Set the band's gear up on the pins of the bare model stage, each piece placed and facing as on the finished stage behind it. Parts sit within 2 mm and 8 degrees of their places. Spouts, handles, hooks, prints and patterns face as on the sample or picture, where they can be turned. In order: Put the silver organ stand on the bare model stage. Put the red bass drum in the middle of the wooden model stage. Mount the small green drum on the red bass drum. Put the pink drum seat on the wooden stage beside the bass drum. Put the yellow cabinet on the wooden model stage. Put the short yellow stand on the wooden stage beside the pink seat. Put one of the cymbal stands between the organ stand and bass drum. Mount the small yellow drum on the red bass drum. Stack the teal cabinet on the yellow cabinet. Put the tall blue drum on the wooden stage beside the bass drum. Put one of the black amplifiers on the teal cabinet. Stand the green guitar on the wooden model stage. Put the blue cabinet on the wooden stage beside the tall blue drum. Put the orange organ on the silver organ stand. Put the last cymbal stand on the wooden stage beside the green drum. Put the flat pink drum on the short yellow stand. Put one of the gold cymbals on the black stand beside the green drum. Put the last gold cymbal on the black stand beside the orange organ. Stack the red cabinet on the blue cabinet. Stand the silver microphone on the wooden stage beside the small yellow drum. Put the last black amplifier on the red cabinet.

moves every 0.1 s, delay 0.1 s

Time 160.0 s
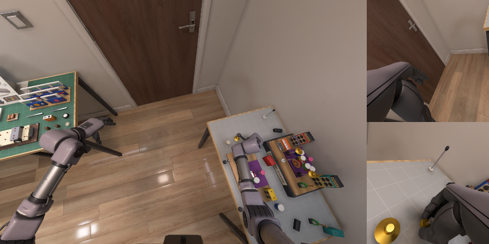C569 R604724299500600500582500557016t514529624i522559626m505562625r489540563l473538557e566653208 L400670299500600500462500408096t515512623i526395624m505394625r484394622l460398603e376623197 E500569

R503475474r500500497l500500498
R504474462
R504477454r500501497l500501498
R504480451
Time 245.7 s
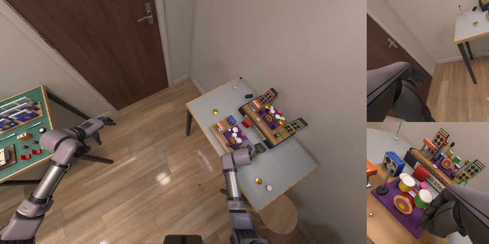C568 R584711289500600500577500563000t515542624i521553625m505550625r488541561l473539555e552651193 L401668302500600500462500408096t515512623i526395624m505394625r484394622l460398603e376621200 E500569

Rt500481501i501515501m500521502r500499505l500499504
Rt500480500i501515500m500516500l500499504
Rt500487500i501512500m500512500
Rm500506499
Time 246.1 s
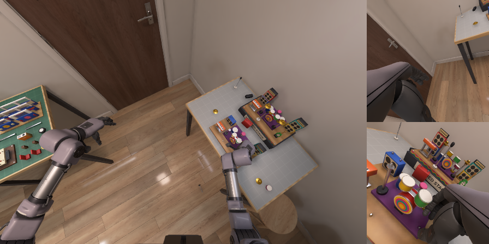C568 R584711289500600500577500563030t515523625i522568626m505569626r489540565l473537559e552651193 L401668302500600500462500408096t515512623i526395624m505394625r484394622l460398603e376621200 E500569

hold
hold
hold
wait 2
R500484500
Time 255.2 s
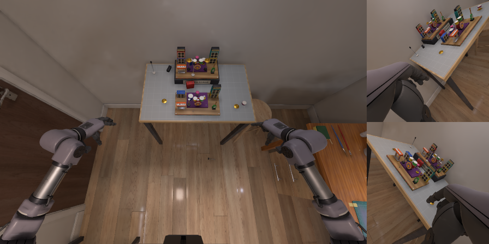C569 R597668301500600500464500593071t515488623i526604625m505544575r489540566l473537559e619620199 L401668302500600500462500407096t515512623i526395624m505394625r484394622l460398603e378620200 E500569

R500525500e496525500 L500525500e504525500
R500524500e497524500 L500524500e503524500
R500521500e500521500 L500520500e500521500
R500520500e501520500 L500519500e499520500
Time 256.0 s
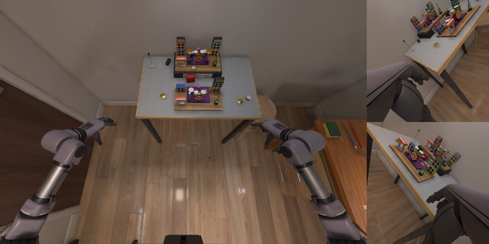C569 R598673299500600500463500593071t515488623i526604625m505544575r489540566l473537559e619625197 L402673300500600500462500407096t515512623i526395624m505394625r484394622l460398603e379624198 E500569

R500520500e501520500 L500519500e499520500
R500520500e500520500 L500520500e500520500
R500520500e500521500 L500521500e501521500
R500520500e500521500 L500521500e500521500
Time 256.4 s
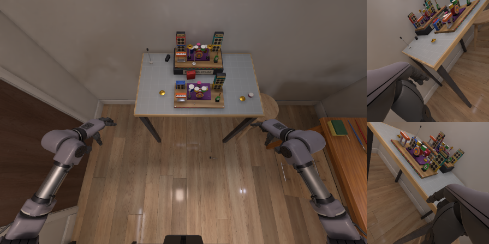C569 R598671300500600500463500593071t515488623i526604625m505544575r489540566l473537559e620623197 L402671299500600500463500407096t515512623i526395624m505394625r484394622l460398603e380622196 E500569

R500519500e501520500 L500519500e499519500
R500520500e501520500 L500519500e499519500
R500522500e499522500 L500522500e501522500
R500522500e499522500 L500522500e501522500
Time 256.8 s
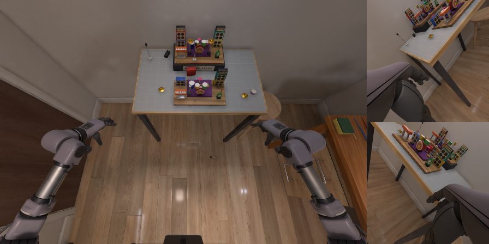C569 R597673301500600500463500593071t515488623i526604625m505544575r489540566l473537559e619625198 L401673301500600500463500407096t515512623i526395624m505394625r484394622l460398603e379624198 E500569

R500521500e500521500 L500521500e500521500
R500519500e501520500 L500519500e499520500
R500520500e501520500 L500520500e499521500
R500520500e501520500 L500520500e499520500
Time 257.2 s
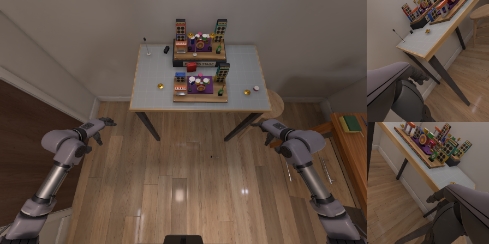C569 R599673301500600500462500593071t515488623i526604625m505544575r489540566l473537559e620625199 L402673300500600500463500407096t515512623i526395624m505394625r484394622l460398603e381625198 E500569

R500521500e499521500 L500521500e501521500
R500521500e499521500 L500521500e501521500
R500521500e500521500 L500521500e500521500
R500521500e500521500 L500521500e500521500
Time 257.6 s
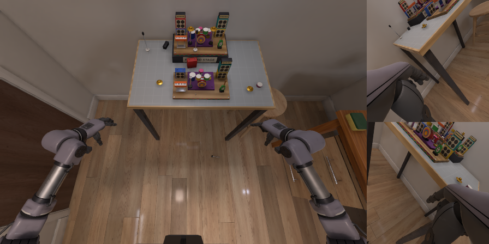C568 R600670302500600500464500593071t515488623i526604625m505544575r489540566l473537559e620622199 L403670304500600500462500408096t515512623i526395624m505394625r484394622l460398603e381622202 E500569

R500520500e500520500 L500520500e500520500
R500519500e501519500 L500519500e499519500
R500519500e501520500 L500519500e499520500
R500520500e500521500 L500520500e500521500
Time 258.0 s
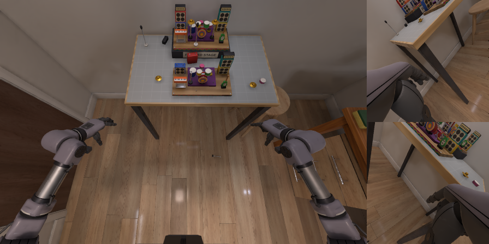C568 R598672303500600500463500593071t515488623i526604625m505544575r489540566l473537559e619624200 L401672303500600500463500407096t515512623i526395624m505394625r484394622l460398603e379624200 E500569

R500521500e500521500 L500521500e500521500
R500521500e500521500 L500521500e500522500
R500522500e500522500 L500522500e500522500
R500521500e500521500 L500521500e500521500
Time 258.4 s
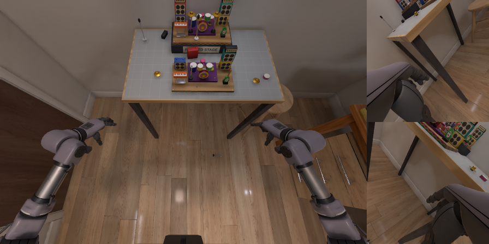C568 R598671303500600500463500593071t515488623i526604625m505544575r489540566l473537559e620622201 L402670304500600500462500407096t515512623i526395624m505394625r484394622l460398603e380622201 E500569

R500520500e500520500 L500520500e500520500
R500520500e500520500 L500520500e500520500
R500521500e500521500 L500520500e500521500
R500520500e501520500 L500520500e500520500
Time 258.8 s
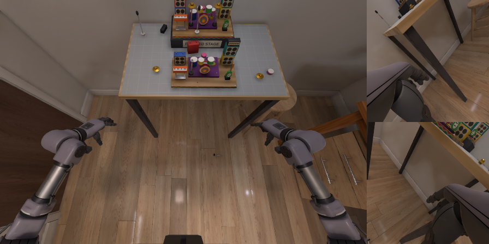C568 R598669307500600500462500593071t515488623i526604625m505544575r489540566l473537559e620621205 L402669305500600500464500407096t515512623i526395624m505394625r484394622l460398603e381620203 E500569

R500519500e502519500 L500519500e498519500
R500516500e505516501 L500516500e496516501
R500513500e504513501 L500513500e496513501
R500509500e502509500 L500509500e498509500
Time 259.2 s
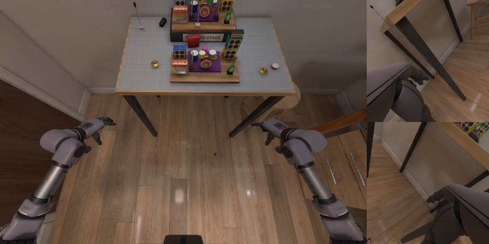C569 R601670300500600500463500593071t515488623i526604625m505544575r489540566l473537559e624622198 L405669300500600500463500407096t515512623i526395624m505394625r484394622l460398603e382622197 E500569

R500506500e500506500 L500506500e500506500
hold
hold
hold
hold
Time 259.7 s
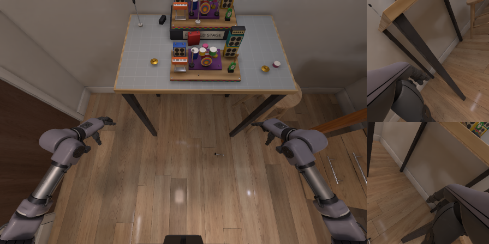C569 R593669300500600500462500592071t515488623i526604625m505544575r489540566l473537559e618622198 L397669298500600500464500407096t515512623i526395624m505394625r484394622l460398603e375622195 E500569

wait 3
R500501500 L500501500
R500504500e500504500 L500504500e500504500
R500507500e500507500 L500507500e500507500
R500511500e500511500 L500511500e500511500
R500513500e500514500 L500514500e500514500
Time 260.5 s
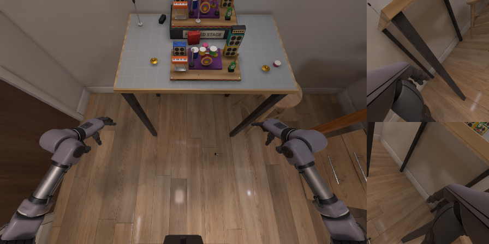C569 R599671300500600500463500593071t515488623i526604625m505544575r489540566l473537559e622624197 L403670300500600500463500407096t515512623i526395624m505394625r484394622l460398603e380623197 E500569

R500517500e501517500 L500518500e499517500
R500521500e500521500 L500520500e499520500
R500524500e498524500 L500523500e501524500
R500526500e496526500 L500526500e504526500
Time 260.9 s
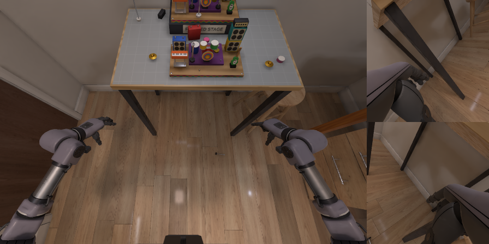C569 R602671302500600500463500593071t515488623i526604625m505544575r489540566l473537559e625624199 L406670302500600500463500407096t515512623i526395624m505394625r484394622l460398603e383623199 E500569

R500526500e496526500 L500526500e504526499
R500523500e498523500 L500524500e502523500
R500520500e500520500 L500520500e500521500
R500520500e500520500 L500519500e500520500
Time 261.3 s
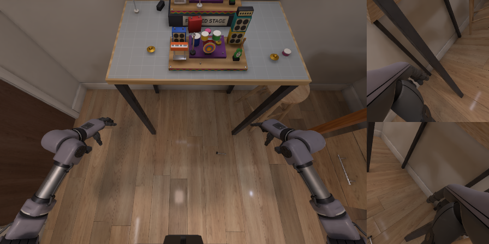C569 R602673301500600500464500593071t515488623i526604625m505544575r489540566l473537559e622626198 L405673303500600500462500408096t515512623i526395624m505394625r484394622l460398603e383625201 E500569

R500521500e499521500 L500521500e501521500
R500520500e500520500 L500521500e500521500
R500520500e500520500 L500520500e500521500
R500521500e500521500 L500520500e500521500
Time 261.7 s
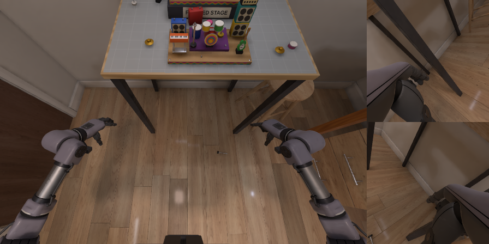C569 R601670301500600500463500593071t515488623i526604625m505544575r489540566l473537559e622623199 L405670302500600500462500407096t515512623i526395624m505394625r484394622l460398603e383623200 E500569

R500519500e501519500 L500519500e499519500
R500519500e501519500 L500519500e499520500
R500520500e501520500 L500520500e499520500
R500521500e499522500 L500521500e500521500
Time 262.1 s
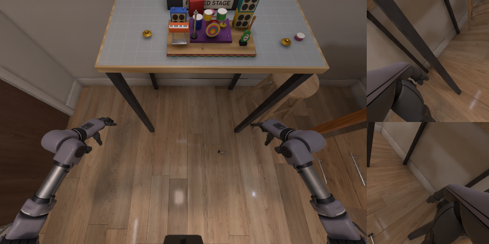C569 R598670301500600500463500593071t515488623i526604625m505544575r489540566l473537559e619623198 L402670302500600500462500407096t515512623i526395624m505394625r484394622l460398603e380622199 E500569

R500521500e499522500 L500521500e501522500
R500521500e500521500 L500521500e501522500
R500520500e501520500 L500520500e500520500
R500520500e501520500 L500520500e499520500
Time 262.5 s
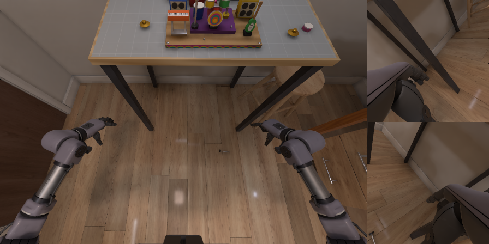C569 R597672304500600500463500593071t515488623i526604625m505544575r489540566l473537559e618625202 L401672304500600500463500407096t515512623i526395624m505394625r484394622l460398603e379625202 E500569

R500522500e500522500 L500522500e500522500
R500521500e500521500 L500521500e500521500
R500520500e500520500 L500520500e500520500
R500519500e501520500 L500519500e499519500
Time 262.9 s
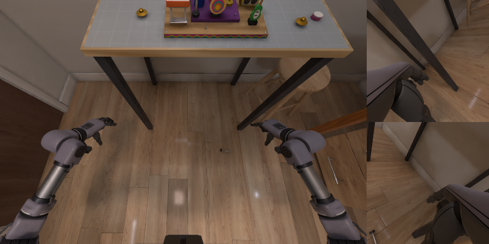C569 R599672301500600500464500593071t515488623i526604625m505544575r489540566l473537559e619625199 L402672303500600500462500408096t515512623i526395624m505394625r484394622l460398603e380625200 E500569

R500520500e500521500 L500521500e500521500
R500522500e499522500 L500522500e501523500
R500521500e500521500 L500521500e500521500
R500521500e500521500 L500520500e499520500
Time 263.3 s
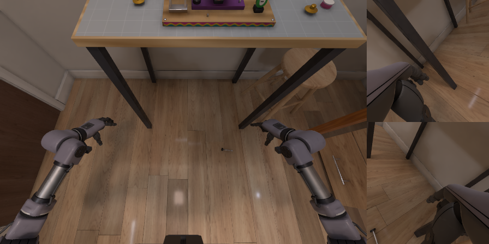C570 R598673299500600500464500593071t515488623i526604625m505544575r489540566l473537559e618626196 L401673301500600500462500408096t515512623i526395624m505394625r484394622l460398603e378626199 E500569

R500520500e501521500 L500520500e499521500
R500522500e500522500 L500521500e500522500
R500522500e500522500 L500523500e501523500
R500521500e500521500 L500522500e500522500
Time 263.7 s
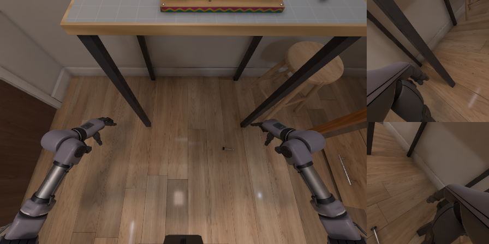C569 R598670301500600500463500593071t515488623i526604625m505544575r489540566l473537559e620623199 L402669301500600500463500407096t515512623i526395624m505394625r484394622l460398603e380622198 E500569

R500521500e500521500 L500521500e500521500
R500521500e500521500 L500521500e500521500
R500520500e500521500 L500520500e500520500
R500520500e500520500 L500520500e500520500
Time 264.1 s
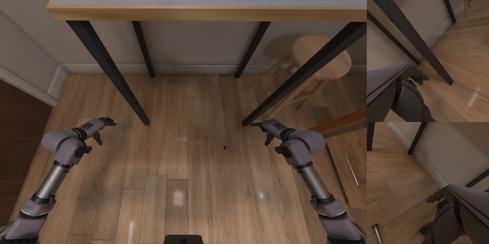C571 R595674296500600500462500593071t515488623i526604625m505544575r489540566l473537559e618627194 L399674295500600500463500407096t515512623i526395624m505394625r484394622l460398603e378627192 E500569

R500518500e501519500 L500518500e498518500
R500516500e504516501 L500515500e496516500
R500511500e505511501 L500511500e495511500
R500508500e502508500 L500508500e498508500
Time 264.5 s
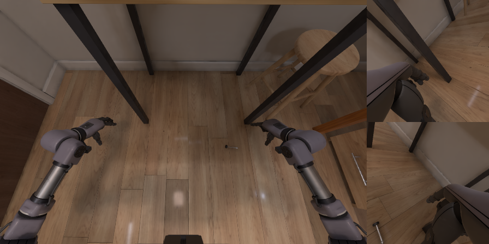C569 R599672301500600500463500593071t515488623i526604625m505544575r489540566l473537559e621625199 L402672301500600500463500407096t515512623i526395624m505394625r484394622l460398603e380625198 E500569

R500504500e500504500 L500504500e500504500
hold
hold
hold
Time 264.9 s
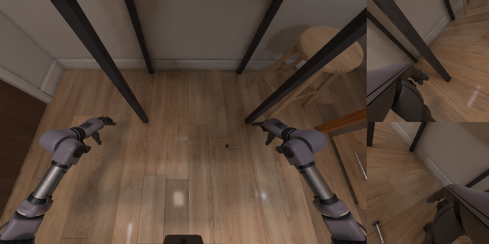C569 R599667301500600500463500593071t515488623i526604625m505544575r489540566l473537559e621620198 L402667301500600500462500407096t515512623i526395624m505394625r484394622l460398603e378620199 E500569

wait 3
R499502500t500503501i500499500 L500502500
R494513498500503500500t500508502i499496501 L500511500
R489526497500507500500t500511501i499494500 L500520500
R483538495500510500500t500512500i499494499 L500522499
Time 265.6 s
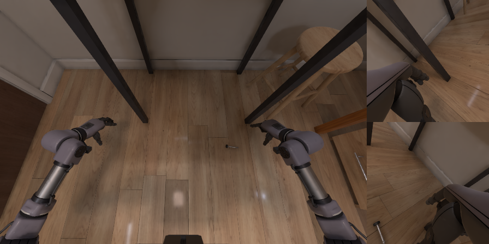C569 R597671300500600500466500594063t515493625i525598627m505544575r489540566l473537559e618623197 L403670302500600500462500407096t515512623i526395624m505394625r484394622l460398603e380622199 E500569

R480543494500512500500t500510500i499493499 L499518499
R479546493500512500500t500510500i499492500 L499510500
R479546494500512500500t500510500i499491500
R480546494500512499500t500504500i499490500 L500501500
